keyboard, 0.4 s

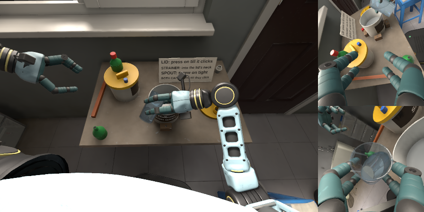R -19 407 246, -89 46 9, 45 79 42, 42, tips 19 -28 130, 19 29 131, -19 30 131, -19 -29 131. L -276 347 316, 74 66 17, -15 41 -90, 50, tips 19 33 131, 19 -33 131, -19 -33 131, -19 33 131. Base. Camera 580, 0 85 52, 100 0 0

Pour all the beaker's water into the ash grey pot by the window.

R> d1 r3 w3 k9 j6 x15 L> x1
